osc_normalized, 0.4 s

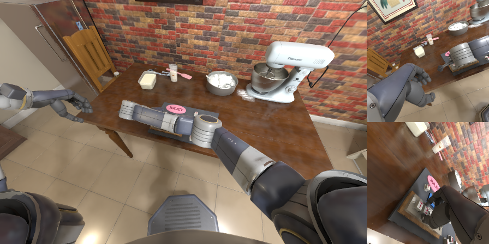R 541 102 52, -10 -29 -95, 94 -34 1, 12, tips 15 27 124, 16 63 126, 7 45 63, -10 42 56, -22 42 51. L 428 345 261, -3 -26 -97, -97 25 -3, 30, tips 15 -24 124, 21 -69 125, 4 -69 125, -12 -70 122, -28 -72 109. Base. Camera 109 -2 602, 61 -4 -79, -6 -100 0

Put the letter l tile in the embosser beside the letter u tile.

[0.116, -0.032, 0.187, -0.002, 0.002, 0.075, 0.51, 0.000, -0.031, 0.000, 0.000, 0.053, 0.000, 0.000, -0.002, 0.046, 0.004, -0.007, 0.033, -0.003, -0.014, 0.033, 0.000, 0.000, 0.000, 0.000, 0.000, 0.000, 0.37, 0.000, 0.000, 0.000, 0.000, 0.000, 0.000, 0.000, 0.000, 0.000, 0.000, 0.000, 0.000, 0.000, 0.000, 0.000, 0.000, 0.000, 0.000]
